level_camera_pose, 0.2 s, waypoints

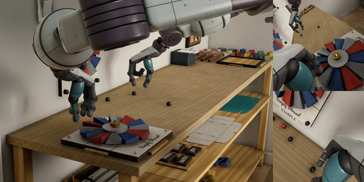R 23 473 1859, -3 100 0, -93 -3 38, 17, tips 21 31 153, 23 84 155, 9 55 93. L -163 437 1313, 0 100 0, -42 0 -91, 38, tips 21 -28 153, 34 -87 155, 9 -87 155. Base. Camera 531, 1 27 96, 100 -2 0
R506618715497600500407497538017t500500500i500500500m500500500 L459609578500600500458500409038t500500500i500500500m500500500 B500500500

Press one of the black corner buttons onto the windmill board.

R502620721496600502412496547014t500502500i500499500m499500500
